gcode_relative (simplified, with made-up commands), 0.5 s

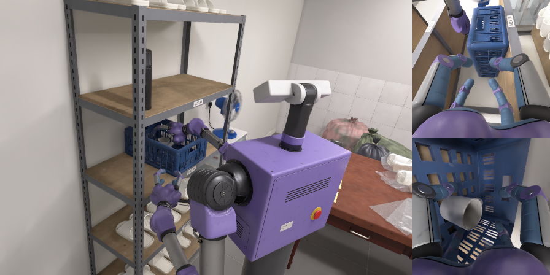R 949 -3 1023, 73 45 -52, 68 -50 53, 126, tips 0 -81 179, 65 0 178, 0 65 178, -78 3 179. L 539 141 1017, 86 -50 10, -27 -62 -74, 60, tips 0 40 179, 40 0 179, 0 -39 179, -40 0 179. Camera -463 641 1764, 75 -51 -42, -52 -85 10

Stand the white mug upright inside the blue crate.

T1 G91 G1 X1.3 Y0.7 Z0.7 A0.0 B0.0 C0.0 S132.3
T1 M100 (thumb) 0.0 3.1 0.2
T1 M100 (index) 2.7 0.0 0.4
T1 M100 (middle) 0.0 2.1 0.2
T1 M100 (ring) 2.9 -0.4 0.3
